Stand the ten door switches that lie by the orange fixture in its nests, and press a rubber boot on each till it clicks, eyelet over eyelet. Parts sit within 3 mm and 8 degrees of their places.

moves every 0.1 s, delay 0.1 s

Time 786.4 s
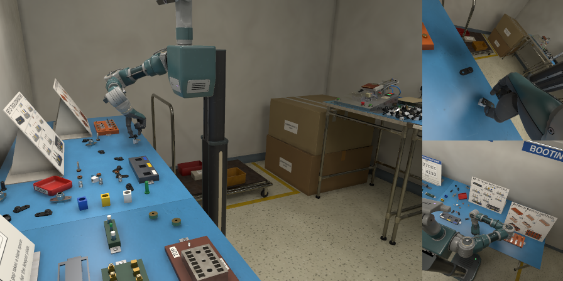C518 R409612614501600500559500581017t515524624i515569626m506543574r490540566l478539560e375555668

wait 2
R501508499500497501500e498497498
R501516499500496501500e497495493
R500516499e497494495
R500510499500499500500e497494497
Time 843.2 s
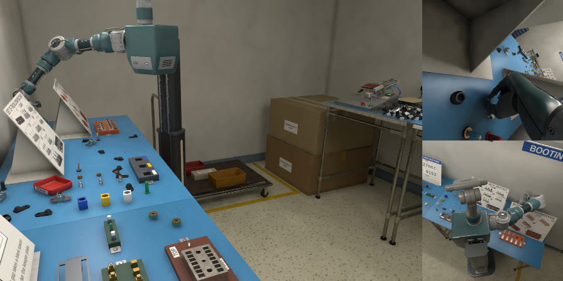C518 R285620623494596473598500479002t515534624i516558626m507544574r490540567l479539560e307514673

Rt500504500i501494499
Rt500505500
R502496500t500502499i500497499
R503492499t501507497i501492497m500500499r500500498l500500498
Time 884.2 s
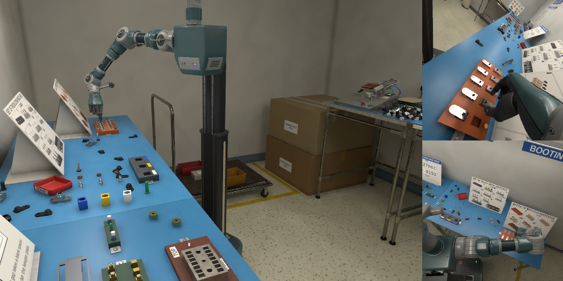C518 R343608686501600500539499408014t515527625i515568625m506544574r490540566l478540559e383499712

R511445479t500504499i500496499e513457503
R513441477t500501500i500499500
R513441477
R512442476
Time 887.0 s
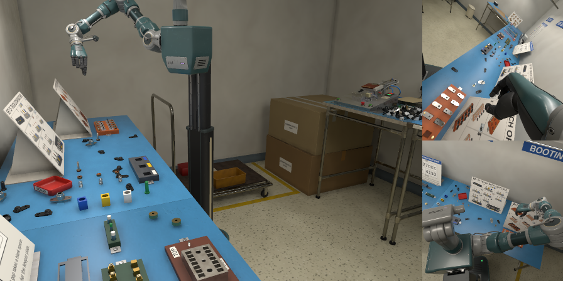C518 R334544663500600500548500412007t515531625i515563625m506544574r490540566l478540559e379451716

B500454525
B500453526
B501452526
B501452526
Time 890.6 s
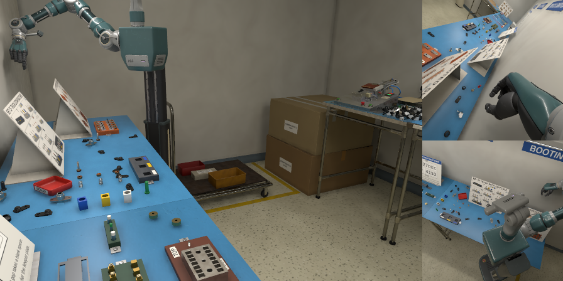C518 R257539667496600500542501409007t515531625i515563625m506544574r490540566l478540559e308452725

R503529499504499502500
R503531498504499503500
R503531497505499503500
R503531498505499503500
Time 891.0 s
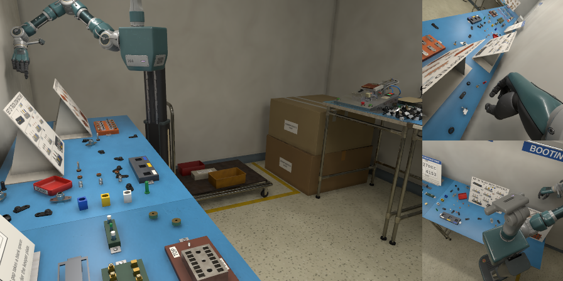C518 R257551667493600506543508410007t515531625i515563625m506544574r490540566l478540559e304454723

R503531498504499503500
R503531499504499503500
R503530499504499502500
R503530498503500502500
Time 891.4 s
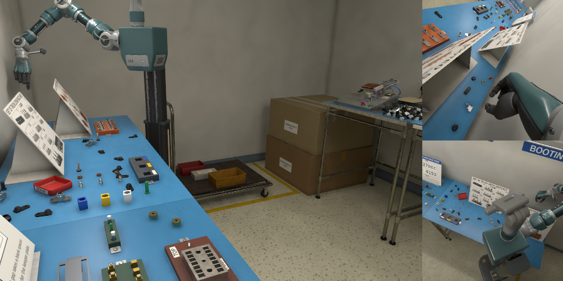C518 R258565667489599512544516412007t515531625i515563625m506544574r490540566l478540559e300458718

R502531498503500502500
R502531499
R501531500502501501500
R501530500501502500500
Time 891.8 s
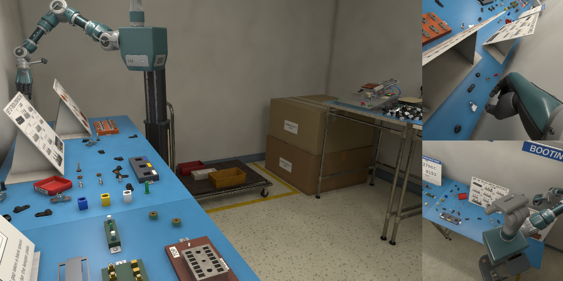C518 R258578666487598516544520412007t515531625i515563625m506544574r490540566l478540559e294465715

R501528500
R501517500499501500500
R501506501
hold
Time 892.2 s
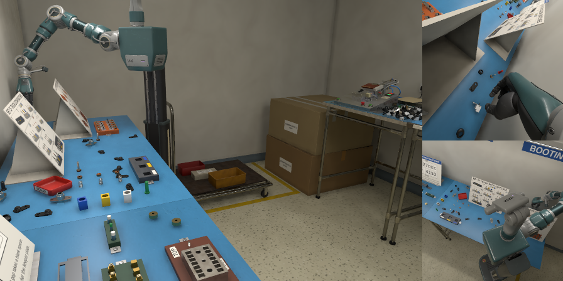C518 R258588666488598517542520412007t515531625i515563625m506544574r490540566l478540559e290473714

hold
R500511500499501499500
R498524501498503498500
R497532502496504497500
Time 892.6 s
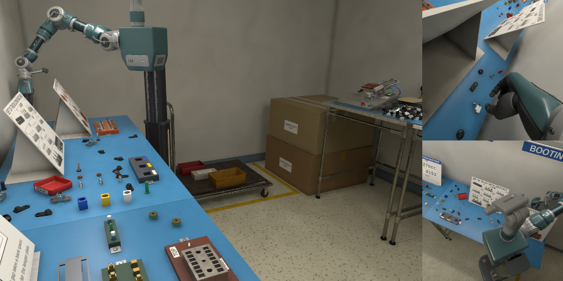C518 R258591666489598516541519411007t515531625i515563625m506544574r490540566l478540559e290475714

R496531503495505498500
R498530503493505499500
R498529504492506500500
R499526504492506500500
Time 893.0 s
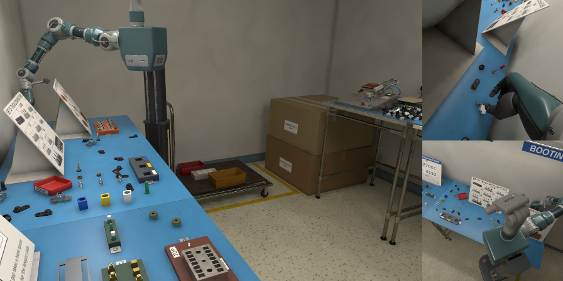C518 R256604666493599508535510407007t515531625i515563625m506544574r490540566l478540559e287488718

R499521504493506500500
R499515503494505501500
R500510502496503501500
R501505502
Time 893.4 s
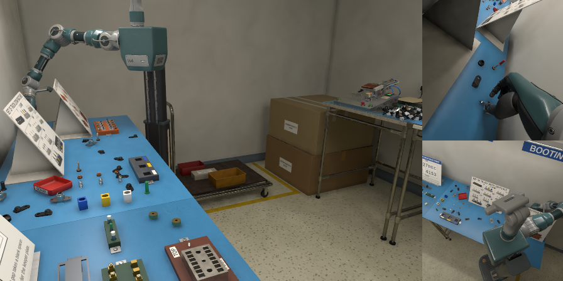C518 R255613668493600500528501404007t515531625i515563625m506544574r490540566l478540559e286497720

R502501501499500500500
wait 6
R502500501
hold
hold
R501499501
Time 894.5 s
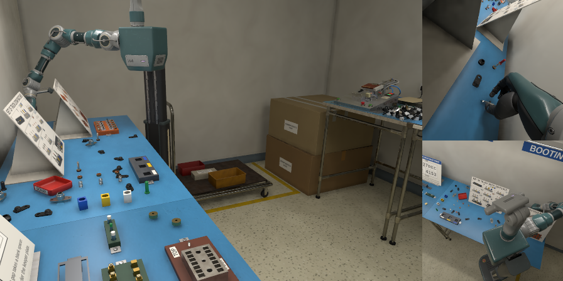C518 R255614668493600498527500404007t515531625i515563625m506544574r490540566l478540559e286499720

R501501500
R501505500500501500500
R502509500
R501511500
R502512500
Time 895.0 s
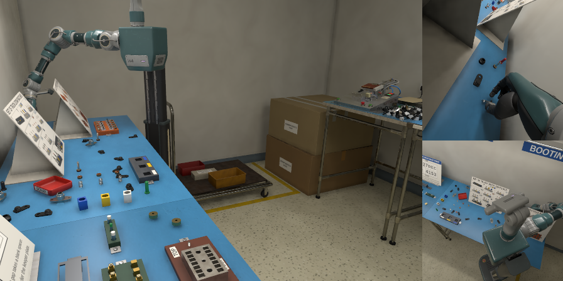C518 R255616668494600499527500404007t515531625i515563625m506544574r490540566l478540559e286501720

R502510500
R501506500
hold
hold
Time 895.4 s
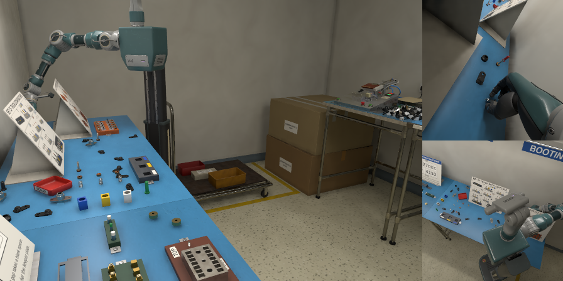C518 R255620668494600499527500404007t515531625i515563625m506544574r490540566l478540559e286505720

hold
Rt500506500i500495500
hold
Rt500506500i501495500
Rt500506500i501494500
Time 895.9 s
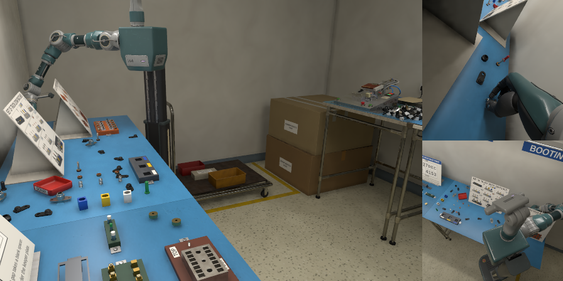C518 R255621668494600499527500404000t515536625i516558626m506544574r490540566l478540559e286505720

Rt500505500i501495500
Rt500505500i501494500
R502497501t500505498i500495498
R502492500499499500500t501510496i501490496m500500497r500500498l501500498
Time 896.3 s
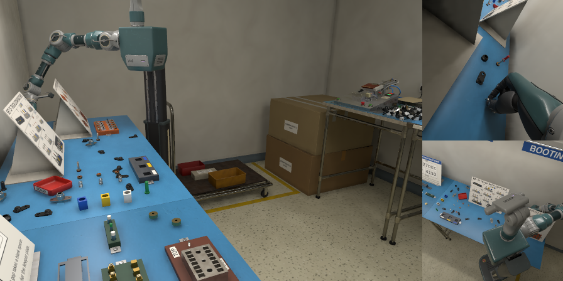C518 R255620668494600498527500404000t515540625i517554626m506544574r490540566l478540559e286505720

R502487500t502515494i503485494r500500497
R502483500m500500497l501501497
R503480500502499501500m500500497r500500497
R503478499505497501500m500500497r500500497l500500498
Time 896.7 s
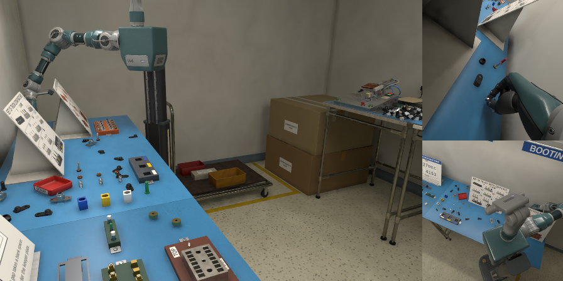C518 R255615667493600498528500404000t515541624i519552626m506544571r490540563l479540556e286501720

R504475497507495500500m500500497r500500497l500500498
R504471497509495499500
R505469497509495500500m500500497r500500497l500501498
R506468497508495501500
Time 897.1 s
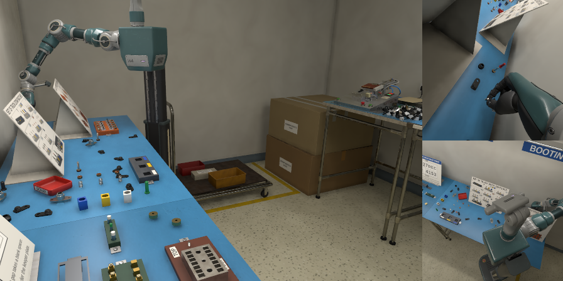C518 R256604667493599508534510406000t516541624i519552626m506544567r491540560l479540554e287491719

R506468498507495502500m500500497r500501498l500501498
R506467500506495502500
R506468500504496502500
R505468501502497501500t503514494m500501498r499501499l500500499
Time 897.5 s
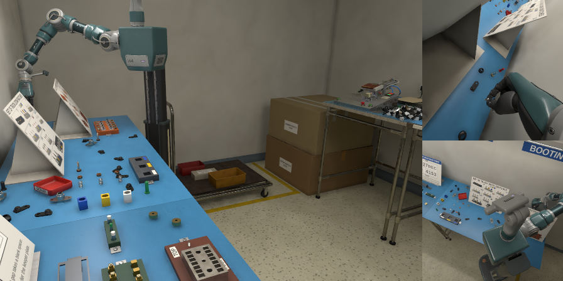C518 R258591666489598517540520411000t516541624i519552626m507544564r491541557l478542552e289477715

R504468501501498501500
R504467501500498500500
R504467501t502514495r500501499
R502467502499498500500
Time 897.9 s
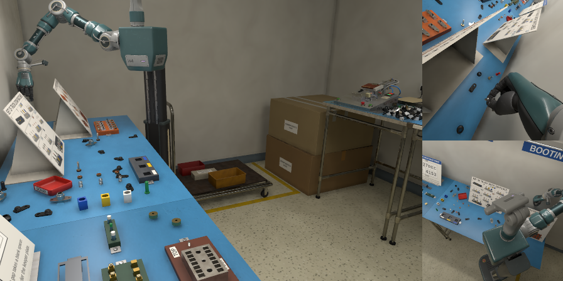C518 R259577666488598518543521412000t516542624i519553626m506545562r490542557l478542551e293466714

R502468502498499499500
R502468503496499498500
R501468503496499498500
R501467503496500498500
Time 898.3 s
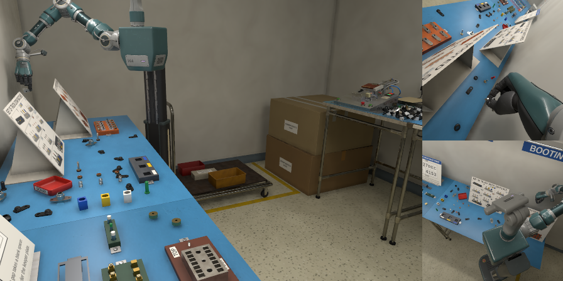C518 R259564667489598514545517412000t516541624i519553626m507545562r490542556l478542551e299458717

R501468502495500497500
R501468502494500497500t503514495r500501500
R500468503495500497500
R500467503495501497500
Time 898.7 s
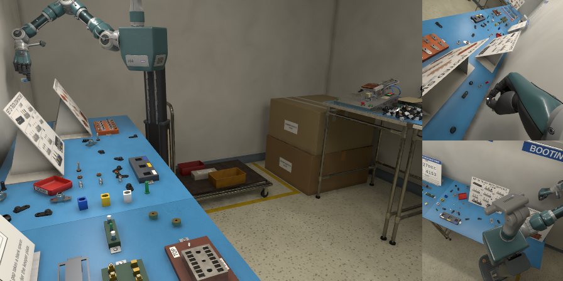C518 R259551667493600506545509411000t516541624i519553626m507545562r490543556l478542551e304454721

R501468502495501497500
R502470502495500497500
R502477502496500498500
R501489501
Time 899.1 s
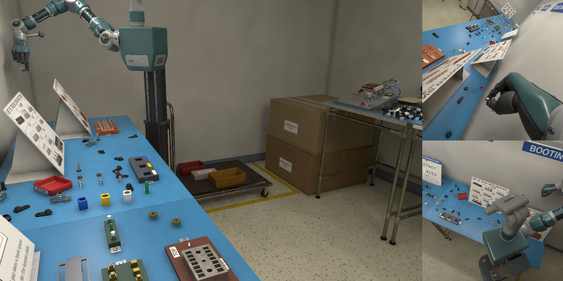C518 R259538668497600499545501411000t516541624i519553626m507545562r490543556l478542551e308451725

R501497500
Rt504514495
hold
hold
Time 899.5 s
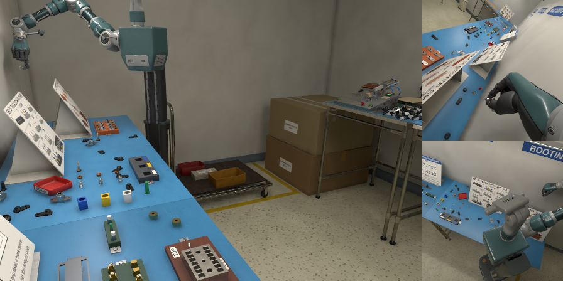C518 R259536668497600498544500410000t517541624i519553626m507545562r490543556l478542551e309451726

R508496494
R516494487
R525493478
R532494472
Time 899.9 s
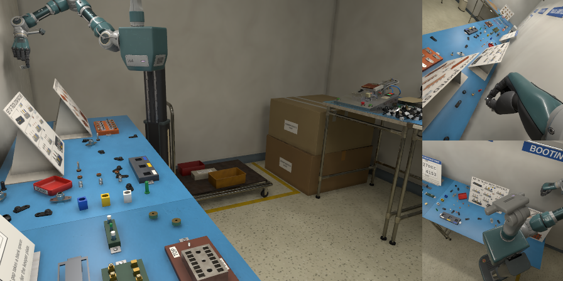C518 R262535664497600498544500410000t517541624i519553626m507545562r490543556l478542551e310449725

R536497467
R537501466e501497496
R534506469e496504500
R528507476e494505499
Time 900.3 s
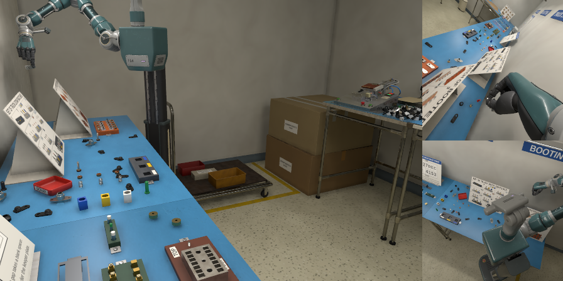C518 R277534650497600499545500410000t517541624i519553626m507545562r490543556l478542551e313445723

R517505487e496503498
R507501496500500500500e497502499
R502499500
hold
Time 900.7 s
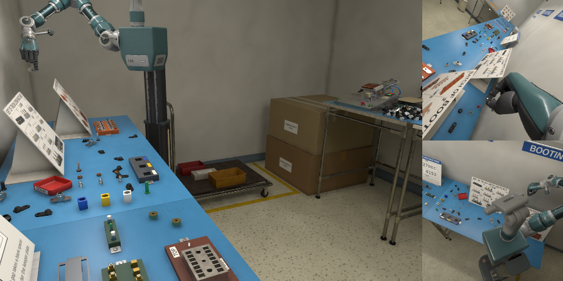C518 R282536646497600499544500410000t517541624i519553626m507545562r490543556l478542551e313445722

B500501499
Rt505514495i500486494 B499505494
B497512484
B494521472
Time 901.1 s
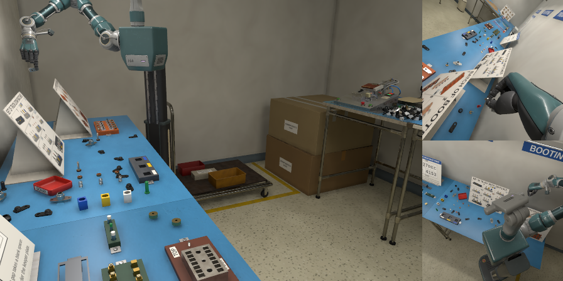C518 R282537647498600499544500410000t517541624i519553626m507545562r490543556l478542551e313445722

B493530460
B491539449
B490546440
B489551433
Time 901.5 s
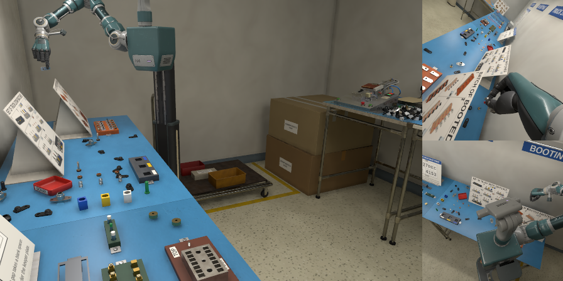C518 R292536661497600499532500405000t518541624i519553626m507545562r490543556l478542551e329445731

B489555427
B489559422
B489561420
B488562419
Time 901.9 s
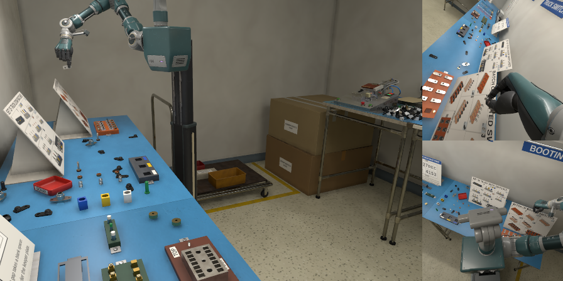C518 R312536683497600500511500401000t518541624i519553626m507545562r490543556l478542551e362445743

B488560420
B489558423
B490554428
B490550435
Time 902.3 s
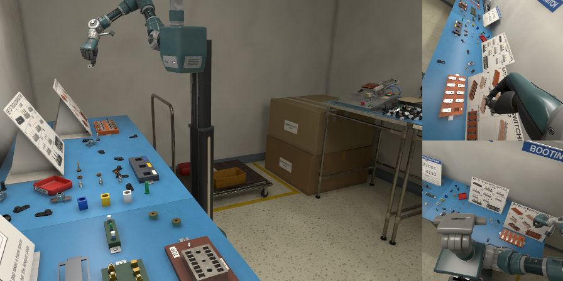C518 R338536700497600500488500401000t518541624i519553626m507545562r490543556l478542551e400445747

B490544442
B492537451
B494528462
B495519474
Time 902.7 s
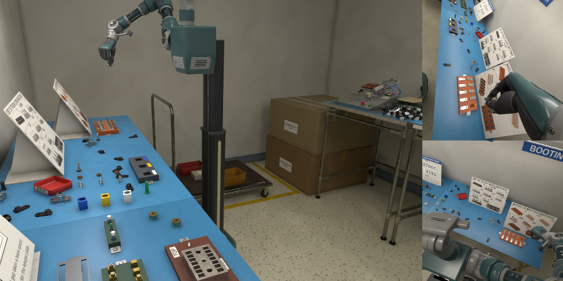C518 R358536708497600501472500404000t518541624i519553626m507545562r490543556l478542551e429446744

B497511485
hold
hold
hold
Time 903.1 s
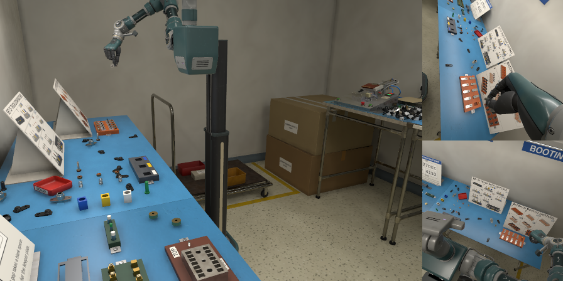C518 R362536710497600501468500405000t518541624i519553626m507545562r490543556l478542551e437446743

hold
hold
hold
hold
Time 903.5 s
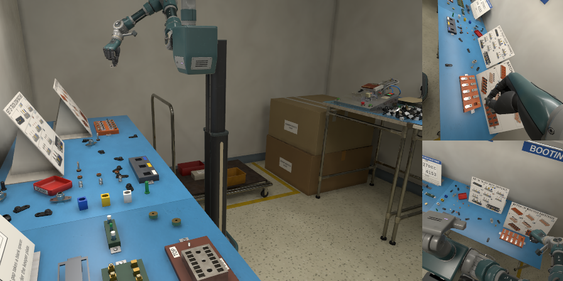C518 R362536710497600501468500405000t518541624i519553626m507545562r490543556l478542551e437445743

hold
hold
R501518505500496500500
R500537511500492501500
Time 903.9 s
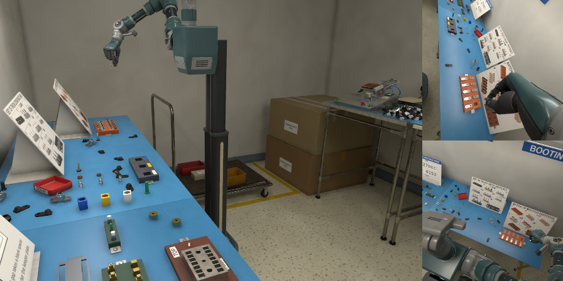C518 R362537710497600501469500405000t518541624i519553626m507545562r490543556l478542551e437445743

R498554516500489501500
R497561518500488501500
R498565517501487501500
R499564516501487502500
